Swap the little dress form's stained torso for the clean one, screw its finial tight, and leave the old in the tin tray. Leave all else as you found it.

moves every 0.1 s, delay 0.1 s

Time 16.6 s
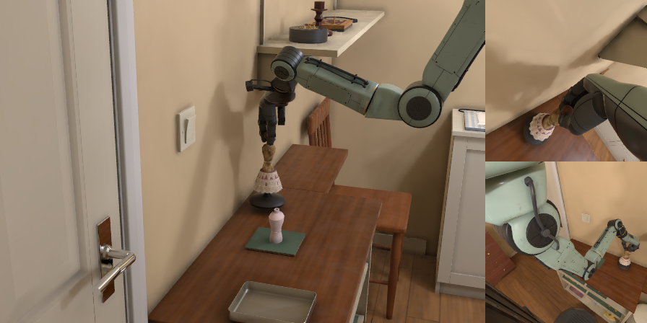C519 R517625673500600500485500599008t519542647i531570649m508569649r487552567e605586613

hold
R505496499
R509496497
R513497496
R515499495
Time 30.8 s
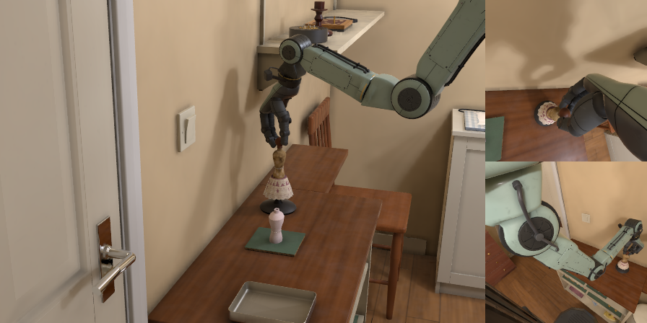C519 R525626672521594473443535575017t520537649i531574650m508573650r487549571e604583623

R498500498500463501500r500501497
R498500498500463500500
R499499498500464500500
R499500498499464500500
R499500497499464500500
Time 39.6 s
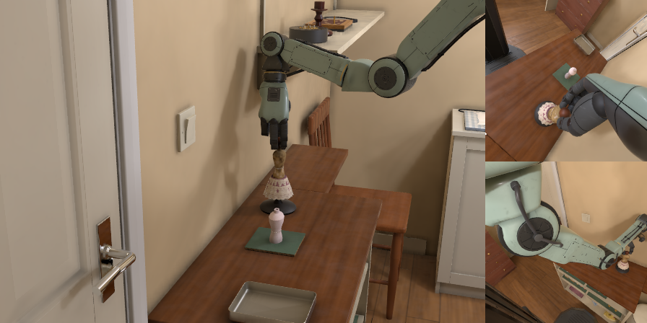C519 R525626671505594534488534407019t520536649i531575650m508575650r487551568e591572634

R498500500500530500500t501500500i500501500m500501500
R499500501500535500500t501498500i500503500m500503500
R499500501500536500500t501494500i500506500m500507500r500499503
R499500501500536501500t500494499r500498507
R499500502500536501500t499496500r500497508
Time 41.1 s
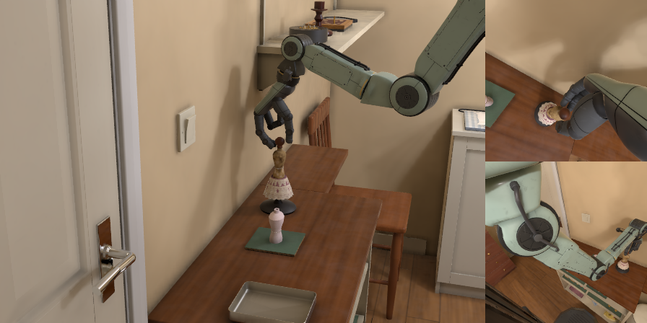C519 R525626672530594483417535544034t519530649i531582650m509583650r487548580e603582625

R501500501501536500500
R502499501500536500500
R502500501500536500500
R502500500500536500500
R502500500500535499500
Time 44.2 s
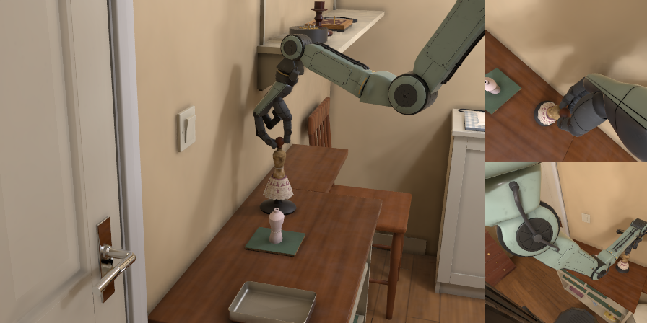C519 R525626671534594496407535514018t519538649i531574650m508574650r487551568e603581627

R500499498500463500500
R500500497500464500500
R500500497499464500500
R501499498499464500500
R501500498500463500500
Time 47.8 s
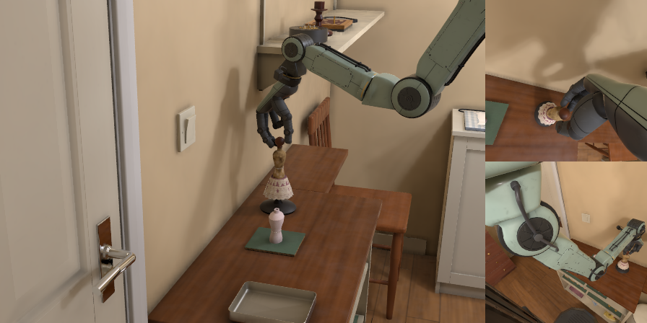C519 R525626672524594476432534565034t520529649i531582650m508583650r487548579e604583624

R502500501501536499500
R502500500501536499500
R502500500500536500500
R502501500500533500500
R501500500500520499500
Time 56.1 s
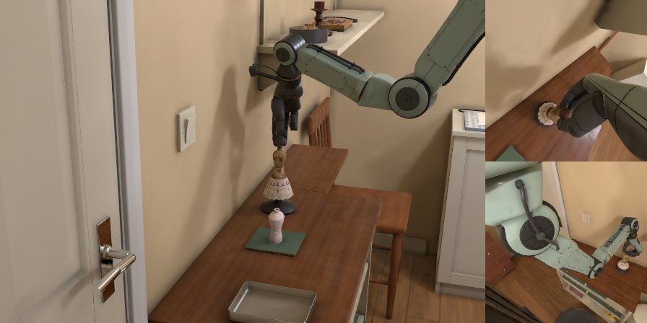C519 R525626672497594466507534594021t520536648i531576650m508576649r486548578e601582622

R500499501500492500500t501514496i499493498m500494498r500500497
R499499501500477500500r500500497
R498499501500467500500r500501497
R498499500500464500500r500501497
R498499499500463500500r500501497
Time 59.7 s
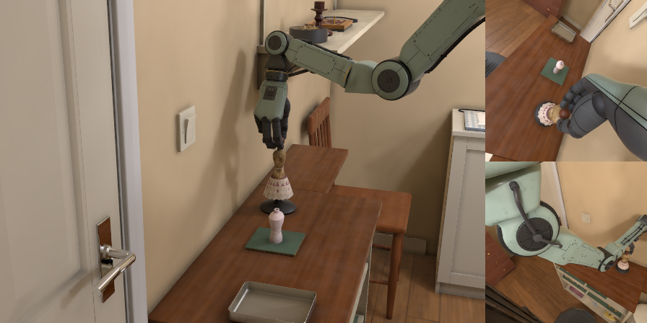C519 R525626671518594529453534419026t519533649i531579649m508578649r486551568e594574633

R499500502501536501500t500499500i500502500r500499507
R499500502501536500500r500499506
R499500502500536500500r500499505
R499500502500536500500r500499503
R500500502500536500500
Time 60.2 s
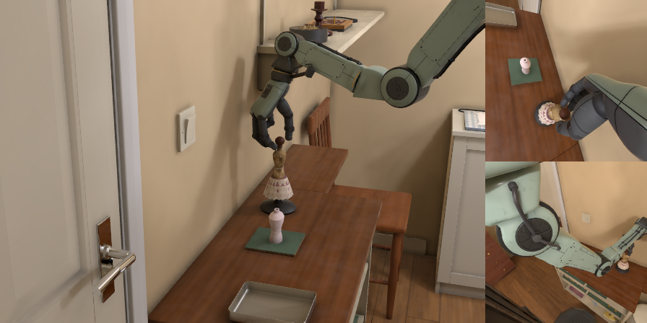C519 R524626671533594511412535468033t519530649i531582649m508582649r486549578e599578630

R500500502501536501500
R500499502501535501500
R501500501500535500500
R501500501500536500500
R501501502501536500500
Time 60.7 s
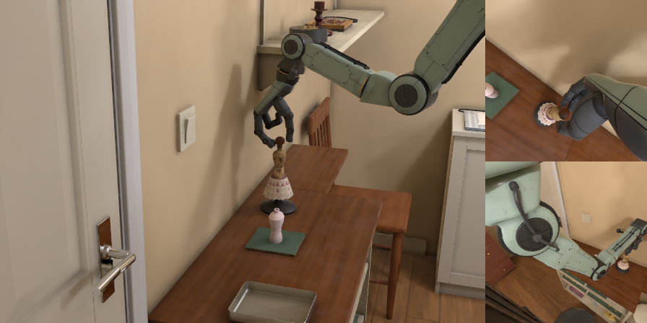C519 R525625672532594488412534532033t519530649i531582649m508582649r486548579e603582626

R501500502501536500500
R501499501500536500500
R502500501500536499500
R502501501500536499500
R502500500500536500500
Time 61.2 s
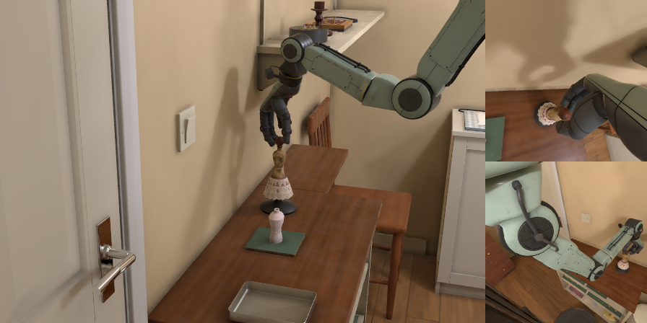C519 R525626672517594470453534581033t519530649i531582649m508582649r486548579e604583623

R502500500500536500500
R502500500500533499500
R501500500500520499500
hold
hold
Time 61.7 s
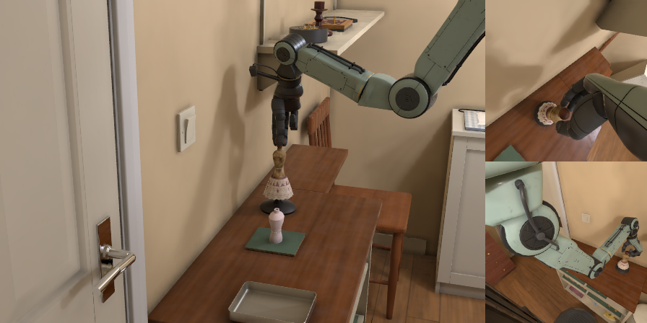C519 R525626672497594466507534594033t519530649i531582649m508582649r486548579e601582622

R500500500500500500500t500501500m500499500
Rt500505500i500496500m500496500
Rt500508500i500493500m500492500
Rt500510500i500490500m500490500
Rt500501500i500501500m500501500
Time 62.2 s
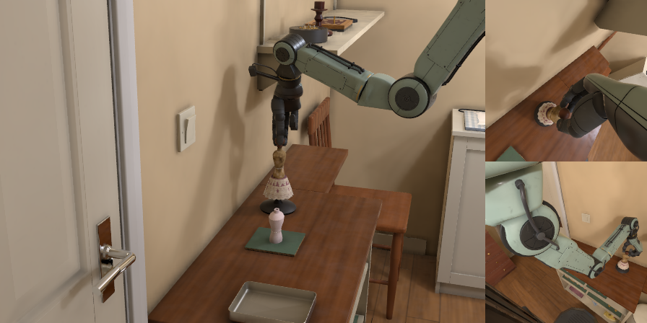C519 R525626672497594466508534594023t519535649i531577650m508576649r486548579e601582622

Rt501505498i499501499m500501499r500500499
Rt501511497i499499499m500498498r500500496
Rt501513496i499495499m500495498
Rr500500496
Rt501513496i499494498m500494498r500500497
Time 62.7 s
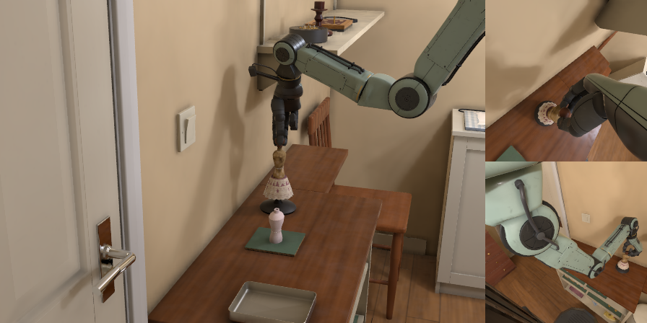C519 R525626671497594466507534594019t520538648i530577649m508576649r486548575e601582622

R500500501500497500500i500494499r500501497
R499499501500484500500r500501497
R498499501500471500500r500501497
R498499501500465500500r500501497
R498499500500463501500r500501497
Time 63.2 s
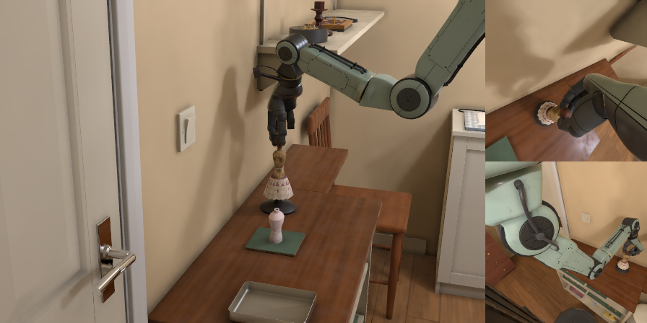C519 R525626671508594466479535592019t520537648i531576650m508575649r486550571e602583622

R498500500500463501500
R498499500500463500500r500501498
R498499499500463500500
R498500498500464501500
R498499498499464501500
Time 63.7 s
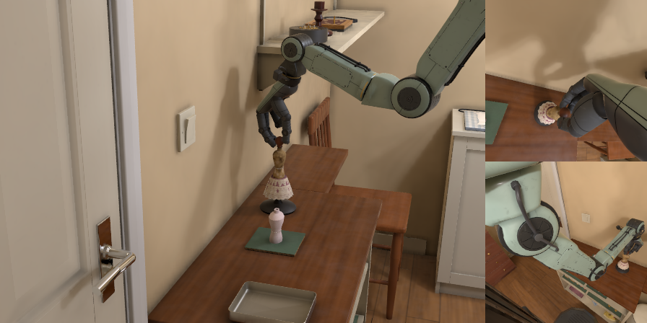C519 R525626672528594480425535556018t520538648i531576650m508575649r486551567e604583624

R498499498499463500500
R498500498500463500500
R499499498500464500500
R500499497499464500500
R500499497499464500500
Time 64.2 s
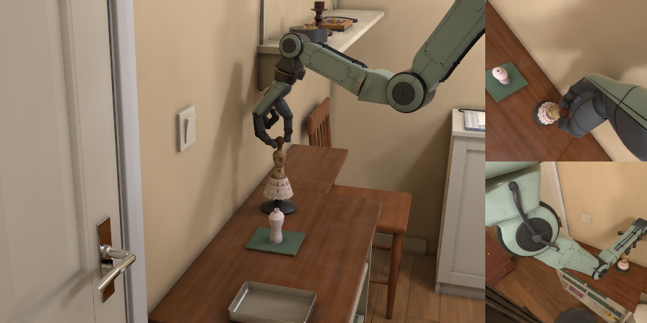C519 R525626672535594503406535494018t520538648i531576650m508575649r486551567e602580628

R500499497499463500500
R500499497499463500500
R501499497500464500500
R501499497500464500500
R502500498500464500500
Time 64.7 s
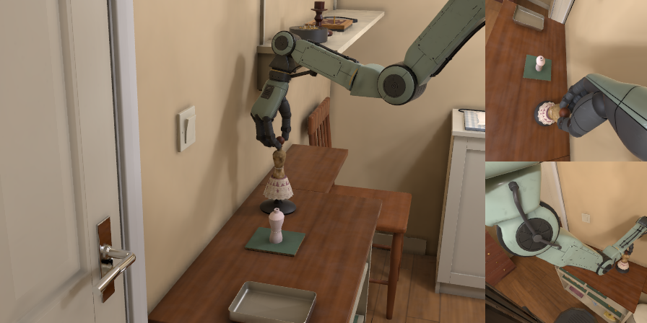C519 R525626671524594524433534435018t520538648i531576650m508575649r486551567e597577632

R502500498500464499500
R502499498499464499500
R502499499499466499500
R501500499500479500500
hold
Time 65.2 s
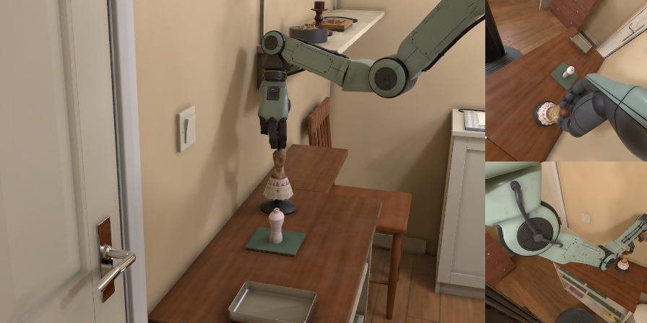C519 R524626671505594534487534407018t520538648i531576650m508575649r486551567e591573634

hold
hold
Rt501510497i499496498m500497499
Rt500503500i500499500m500499500
R501499499500502500500t500499500i500501500m500501500
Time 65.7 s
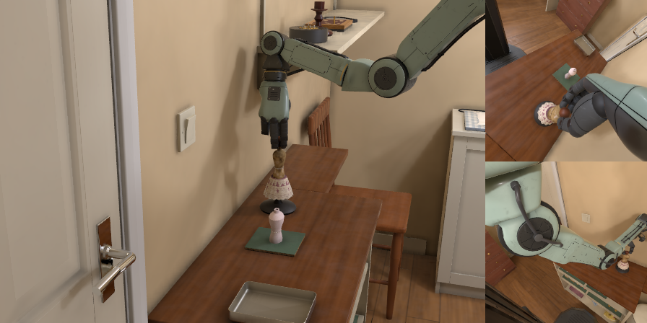C519 R524626671504594534489534407019t520537648i531576649m508575649r486551567e591572634

R501499499500506500500
R499500500500518499500i500501500m500501500
R498500501500531499500t500500499i500502500m500501500
R498500501500536500500t500498500i500504500m500503500
R499500501500536501500t501496500i500504500m500504500
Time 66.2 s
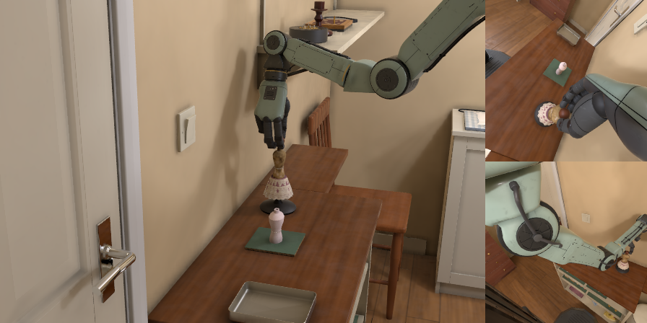C519 R524625671516594530459534416023t519535648i531578650m508577649r486551567e592573634

R499500502501536501500
R499500502501536500500t500498500i500502500m500502500r500499503
R499500502500536500500t500499500m500502500r500499506
R499500501500536501500r500499506
R499500502501536501500t500499501m500501501r500499507
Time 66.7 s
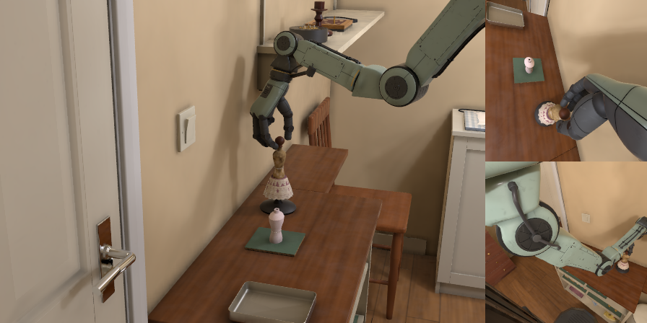C519 R525626671532594513414535462031t520531648i531582650m508581649r486550572e598577631

R500500502501536500500m500501501r500499506
R500500502500536500500t500499500i500501500r500499505
R500500502500536500500
R500500502500536500500
R501500501501535500500r500500501
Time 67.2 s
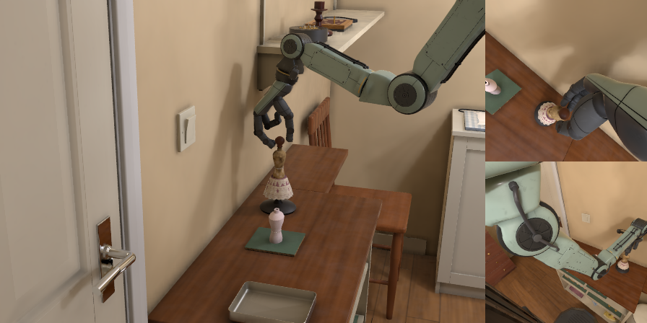C519 R524625672533594490410535526034t520530648i531583650m508582650r486549579e602581627

R502500501501535500500
R502500501500536500500
R501500502500536500500
R501500502500536500500
R502500501501536500500
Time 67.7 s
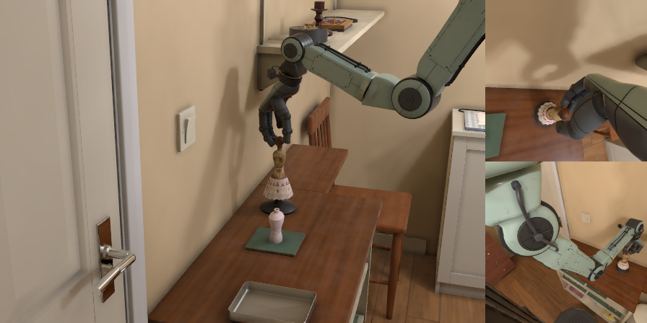C519 R525625672519594471447535578034t520530648i531583650m508582650r486549580e604583623

R502500500501536499500
R502500500500536499500
R502500500500533500500
R501500500500520500500
hold
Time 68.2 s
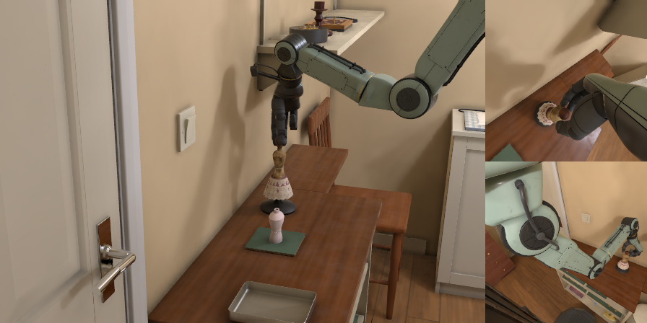C519 R525626672498594466505534594034t520530648i531583650m508582650r486549580e602583622

hold
R500500500500500500500
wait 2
Rt500501500i500499500m500498500
Rt500504500i500496500m500495500
Rt500508500i500493500m500491500
Rt500510500i500490500m500495500
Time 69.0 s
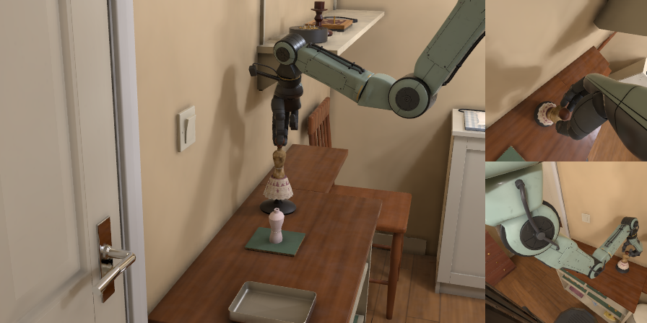C519 R525625672497594466507534594031t520531648i531582650m508580650r486549580e601582622

Rt500505500i500496500m500495500
Rt500497500m500499500
Rt500505498i499498499m500496498r500500499
Rt501511497i499495499m499494498r500500496
R500500499500497500500t501517496i499493498m499493497
R499499499500484500500i499494498r500500496
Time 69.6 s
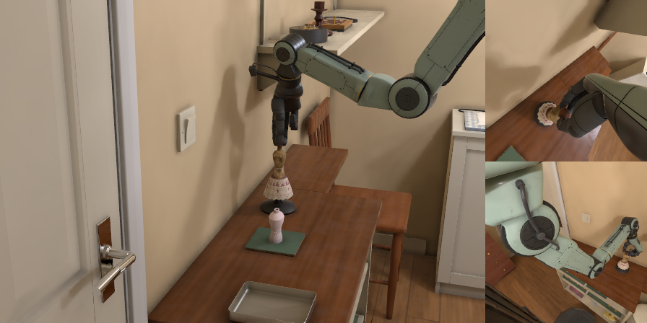C519 R525626672497594466507534594020t520535648i531575650m508574650r486549578e601582622

R498500500500471500500i499493498m500493497r500500497
R498500500500465500500r500500497
R498500500500463500500r500501497
R498500499500463500500r500501497
R498500499500464500500
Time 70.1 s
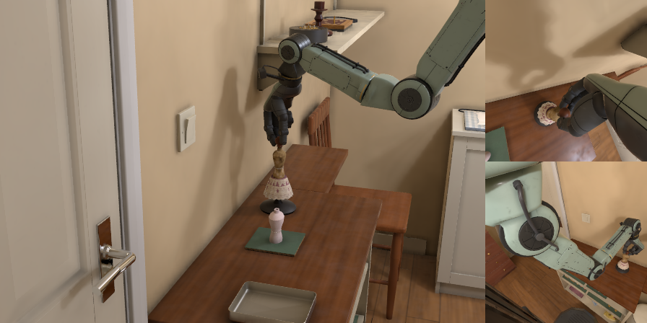C519 R525625672515594469460534585018t520537648i531575650m508574650r486549573e603583622

R498500498500464500500r500501497
R498500498500464501500
R499500498499464501500
R499500498499464500500r500501498
R499500497500463500500
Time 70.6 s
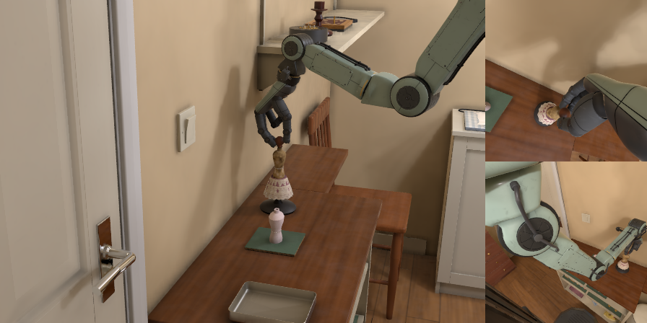C519 R525625672531594486415534539018t520537648i531575650m508574650r486551569e603582625

R500500497500463500500
R500500497499464500500
R500500497499464500500
R501500497500464500500
R501500497500464500500
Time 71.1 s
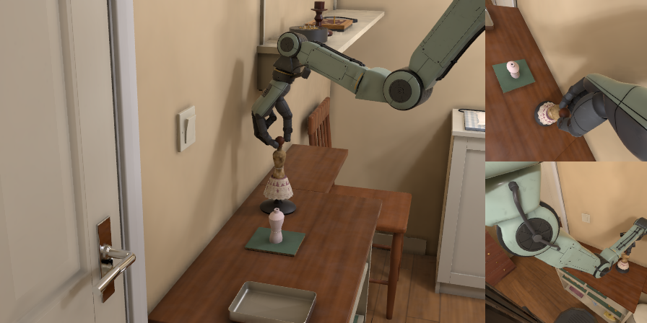C519 R524625671533594509410535474018t520537648i531575650m508574650r486551567e600579630

R501500497499463500500
R502500498499463500500
R502500498500464500500
R502500498500464500500
R503500498500464499500
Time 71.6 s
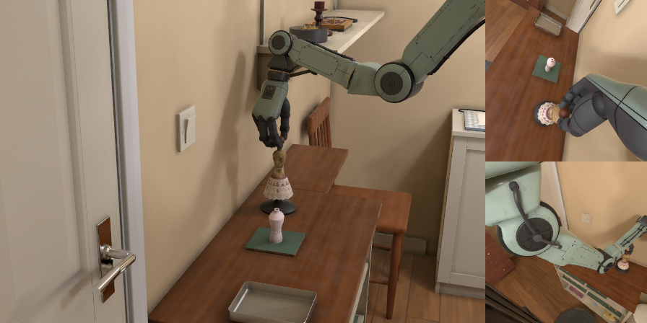C519 R524625671519594529448534422018t519537649i531575650m508574650r486551567e595575633

R502500499500466499500
R501500500499479499500
hold
R501500499500500500500
hold
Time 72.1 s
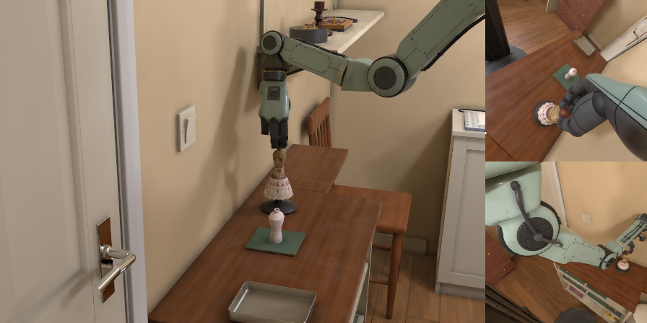C519 R524625671504594534489534407018t519537649i531575650m508574650r486551567e591572634

hold
Rt501511497i499495498m500495498
Rt500504499i500498499m500498499
R500500500500502500500t500499500i500501500m500501500
R500500500500506500500
R499500500500519500500i500501500m500501500
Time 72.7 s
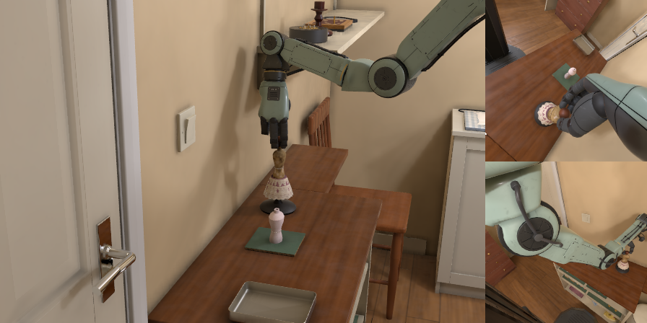C519 R524625671505594534487534407021t519535649i531575650m508575650r486551567e591572633

R499500500500531500500t500499500i500501500m500501500
R498500501500536500500t500498500i500503500m500503500
R498499502500537500500t501494500i500506500m500507500r500499503
R498499502500537501500r500499506
R499500502501537501500t500497500r500499507
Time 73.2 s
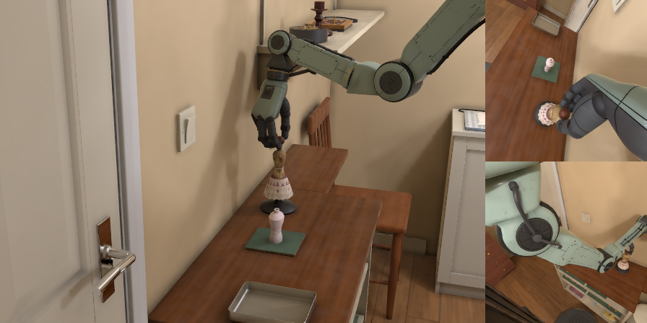C519 R524625671524594525436534431030t519531649i531580650m508580650r486551569e595575633

R499500502501537500500i499502500r500499507
R499500502500537500500t500501500r500499506
R500500502500537501500r500499504
R500500502501537501500
R500500502501537500500r500499501
